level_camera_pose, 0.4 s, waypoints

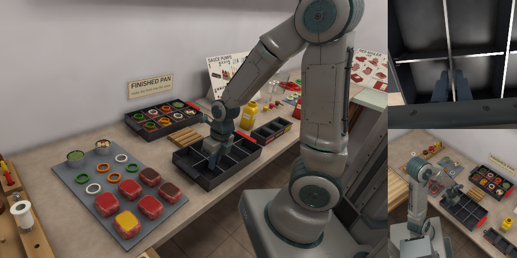R 134 537 636, 0 100 0, 72 0 69, 12. Base. Camera 578, 6 53 85, 99 -12 0
R533634409500600500572500569012 B500500500

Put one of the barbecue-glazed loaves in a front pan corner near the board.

R534631409
